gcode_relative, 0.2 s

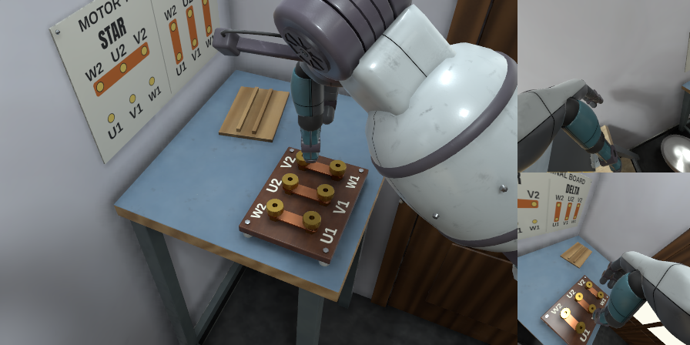R 660 -331 185, 2 1 -100, 22 -98 -1, 59, tips 21 19 153, 34 98 154, 9 100 154. L 825 152 329, 0 0 -100, -100 0 0, 119, tips 21 13 152, 30 -130 154, 6 -130 154. Base. Camera 518 105 570, 33 -62 -71, -90 -43 -4

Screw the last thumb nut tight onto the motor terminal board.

T1 G91 G1 X-11.1 Y-11.7 Z13.8 A0.0 B0.0 C0.0 S69.9
T1 M100 (thumb) 0.4 -1.8 0.3
T1 M100 (index) 0.0 1.7 0.2
T1 M100 (middle) 0.0 1.7 0.0
